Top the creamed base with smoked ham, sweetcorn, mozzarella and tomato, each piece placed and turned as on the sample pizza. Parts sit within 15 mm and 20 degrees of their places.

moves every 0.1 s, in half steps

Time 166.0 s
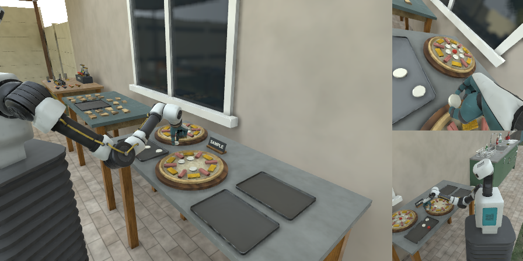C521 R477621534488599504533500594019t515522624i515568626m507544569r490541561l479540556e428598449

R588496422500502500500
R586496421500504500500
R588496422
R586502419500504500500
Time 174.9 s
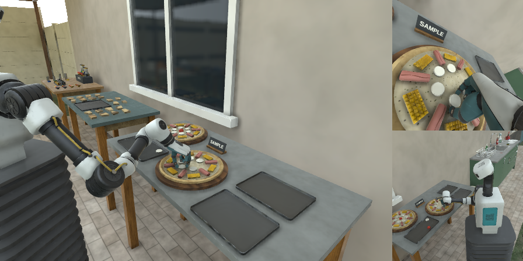C521 R487632490500600500599500515018t515523624i515568625m506544569r490540561l479540555e428601414

R499498504
hold
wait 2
R498498500t500503500i500497500
Rt501500500i500499500
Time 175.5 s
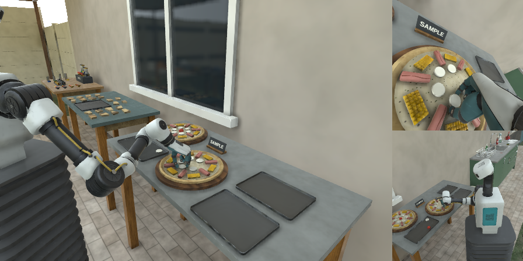C521 R487632491500600500599500515019t515523625i515568626m506544569r490540561l479540555e428602415

Rt500498500i500502500
R498492500t500496500i500504500
R498476501t500493500i500509500m500500501r500500501l500500501
R494458507t500496500i500507500m500500502r500500502l500500502
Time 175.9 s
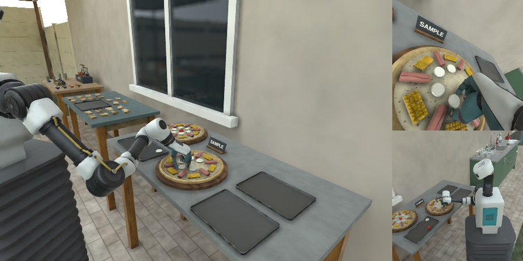C521 R487632490500600500599500515023t515519625i515572626m506544569r490540561l479540556e429601415

R479448528500506500500m500500504l500499502
R462454551500512500500t500499500i500502500m500500504r500500502l500499502
R446466574500516500500m500500503r500500502l500500502
R442480583500518500500r500500502
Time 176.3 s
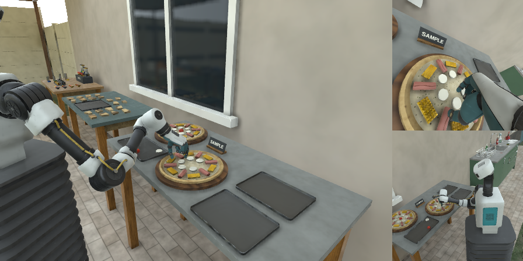C521 R481622499501600501600499508030t515516625i515578626m506544573r490540564l478539558e423607430

R437490588498520501500m500500501
R436496590498522500500r500500501
R434498591500522500500
R434500589500520500500
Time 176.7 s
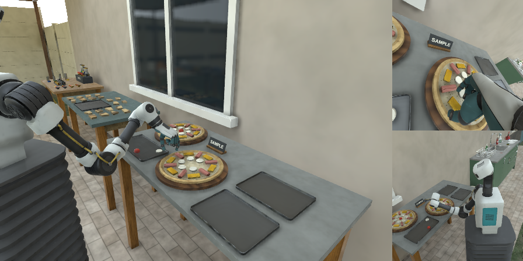C521 R469622517500600500600500494031t515515625i515578626m506544574r490540566l478539559e405610458

R434504589500520500500
R437510588500520498500
R443518577500518498500
R453522563500516500500
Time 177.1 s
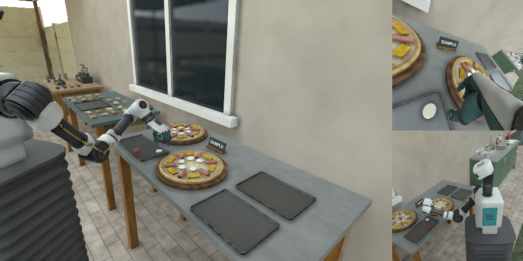C521 R457624534500600499598499481031t515515625i515578626m506544574r490540566l478539559e393605475

R464522547502512500500
R473516535502508500500
R481512522502506500500
R489504512
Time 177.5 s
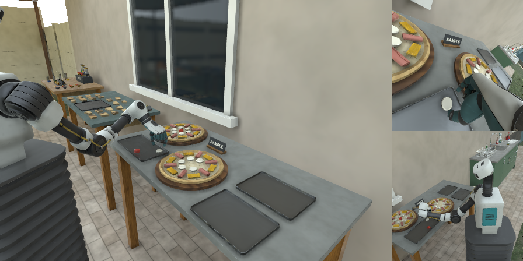C521 R451628542500600500597500474031t515515625i515578626m506544574r490540566l478539559e389601481

R493500504
hold
hold
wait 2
R499498498
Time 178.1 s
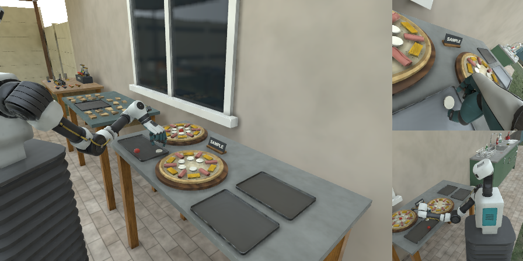C521 R451629543500600500596500473031t515515625i515578626m506544574r490540566l478539559e388601482

R499498496
hold
hold
hold
R496520499
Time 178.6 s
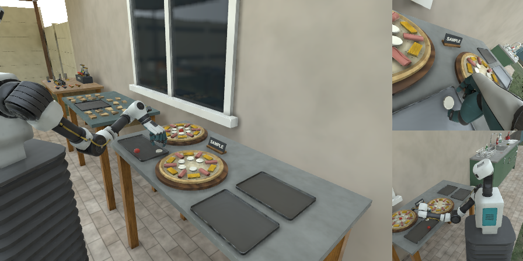C521 R451629543500600500596500473031t515515625i515578626m506544574r490540566l478539559e388601481

R496540499t500506500i500494500
R497548497498500500500
R499532498i500493500
R499516498t500505500i500493500
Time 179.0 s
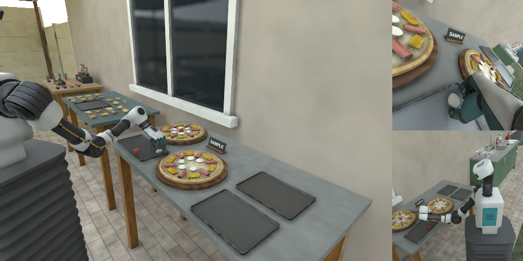C521 R451636543500600500596500474023t515520625i515573626m506544574r490540566l478539559e388603480

Rt500505500i500493500
Rt500506499i500492499
Rt500504499i501494499
Rt500504499i501493498m500500497r500501498l501500498
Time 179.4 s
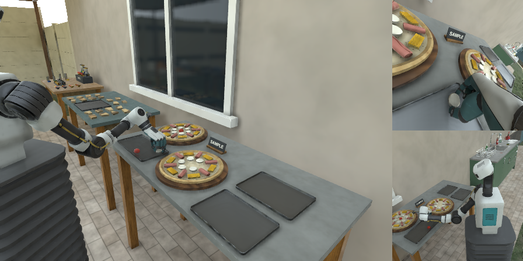C521 R451637543501600500596499473019t515523625i514570626m506544574r490540566l478539559e388603480

R496492499r500500497
R496480499m500500497l500500497
R501458496500502500500i501496499m500500497r500500497
R510434490500504500500
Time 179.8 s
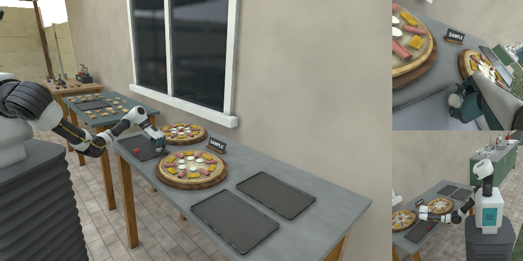C521 R451634542500600500596500473019t515522625i515568625m506544570r490540562l479539556e388602480

R529428474500510500500
R554436453500516500500
R572456437500522500500t501506499m500500499r499501499l501501499
R584472429500526500500
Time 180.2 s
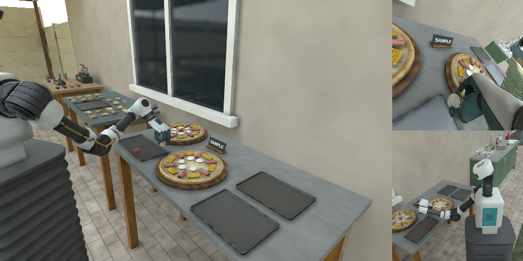C521 R461623535500600500593500464019t515522625i516568625m506544569r490541561l479540555e396601479

R585486427500528500500
R585492427500528500500
R583494427500526500500
R585494427500526500500
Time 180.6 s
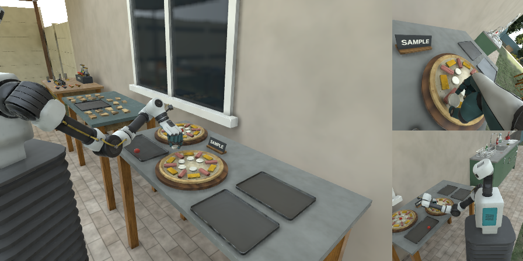C521 R478622520500600500585500447019t515523625i516568625m506544568r490541560l479540555e410599473

R585496427500526498500
R585496425499528498500
R585498425498528500500
R585500427500528500500
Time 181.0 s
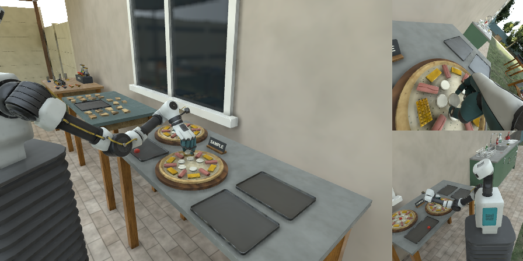C521 R495622506500600500574500432019t515523625i516568625m506544568r490541560l479540555e422594466

R577510434500524500500
R562522447500520498500
R540534462500514498500
R519538480
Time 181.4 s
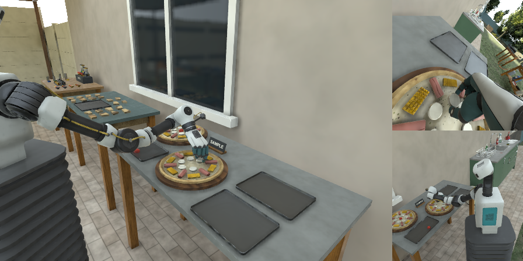C521 R508626495500600500563500422019t515523625i516568625m506544568r490541560l479540555e430589463

R504532493
R497522497
R496508499
hold
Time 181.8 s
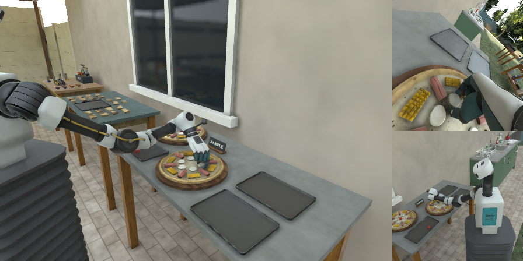C521 R509632494500600500563500422019t515523625i516568625m506544568r490541560l479540555e429590463

R498496500
hold
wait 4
R494494499
hold
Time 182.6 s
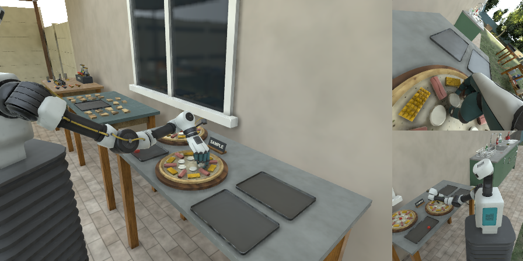C521 R509632494500600500563500422019t515523625i516568625m506544568r490541560l479540555e429590463

Rt502505499i500496499
hold
hold
R499498498t500502500i500498500
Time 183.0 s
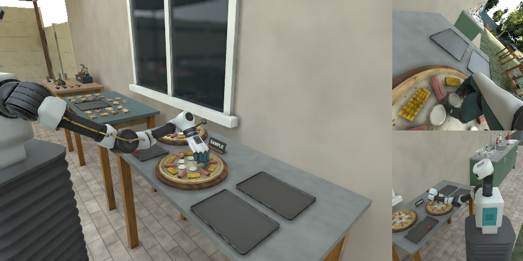C521 R509632494500600500563500422018t517523624i515569625m506544568r490541560l479540555e429590463

Rt499500500i501500500
Rt499498500i500502500
R496490499t499496500i500504500
R494472499t500493500i500507500m500500502r500500501l500500501
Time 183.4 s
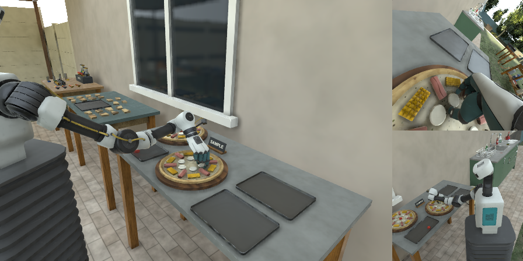C521 R509631494500600500563500422023t516520625i515572625m506544568r490541561l479540555e429590463

R491456502500496500500t500496500m500500504r500499503l500500502
R479450510500484500500t500498500i500503500m500500504
R461458518500472500500m500500503r500499503l500500502
R448470523500464498500m500500502r500500502
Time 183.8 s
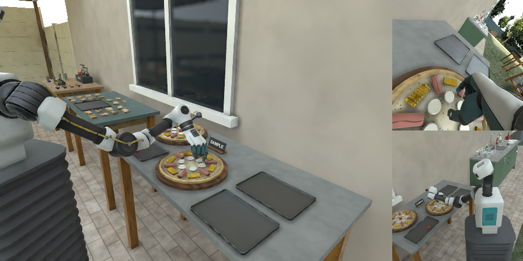C521 R504623496501600500572500431029t516516625i515577625m506544573r490540564l478540557e429592460

R445480526502460499500r500500502l500500501
R445488526502458499500m500500501l500499501
R445490526502458500500r500500501
R444494528502458500500
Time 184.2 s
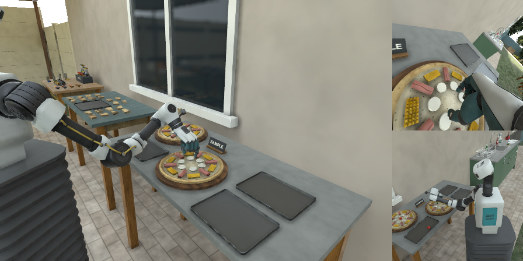C521 R495622501501600501587500451029t516516625i515577625m506543574r490540566l478540559e424600454

R446494529502460499500l501500501
R446496529502460499500
R445498526502458500500
R445498526502458500500
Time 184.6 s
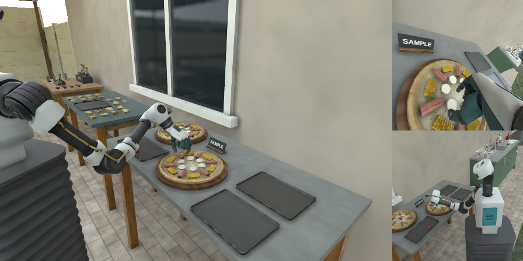C521 R484621508501600503598500481029t516516625i515577625m506543574r490540566l479539559e418606451

R445498526502458500500
R446496529504458501500
R446496529504458501500
R444496528504458501500
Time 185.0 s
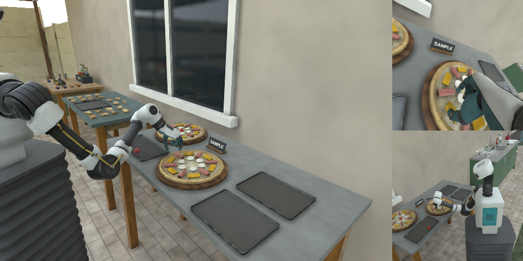C521 R473621514499600505600500509029t516516625i515577625m506543574r490540566l479539559e413610448

R445496526502458500500
R447496527502460500500
R446498529502458500500
R446498529504458501500
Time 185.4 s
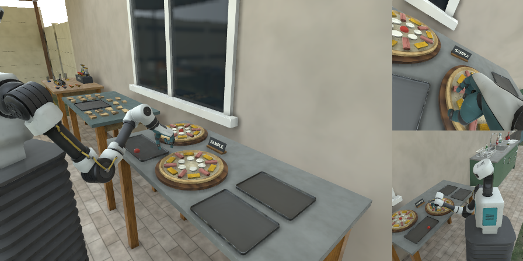C521 R463621519498600506593500537029t516516625i515577625m506543574r490540566l479539559e408613447

R444498528504458501500
R444496528501458502500
R446496529501460502500
R446496529501458502500
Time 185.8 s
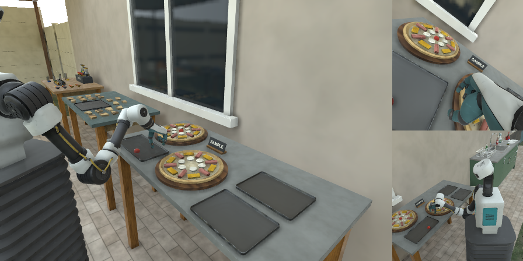C521 R453621525495600506579500562029t516516625i515577625m506543574r490540566l479539559e403615447

R446498529501458502500
R446496529502458500500
R446496529504458501500
R446498529503458503500
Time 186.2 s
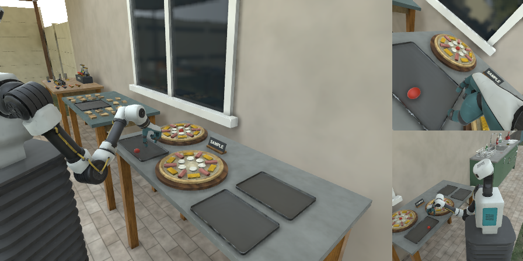C521 R442621531493600506558500582029t516516625i515577625m506543574r490540566l479539559e399616449

R446502529501460502500
R446504529501460502500
R444508528501458502500
R444510528501458502500
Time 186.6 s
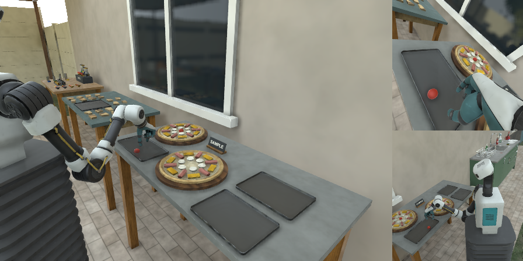C521 R432623537490599504532500595029t516516625i515577625m506543574r490540566l479539559e396616453

R446514529500458502500
R453516526500464502500
R458516521501468502500
R468514515501476502500
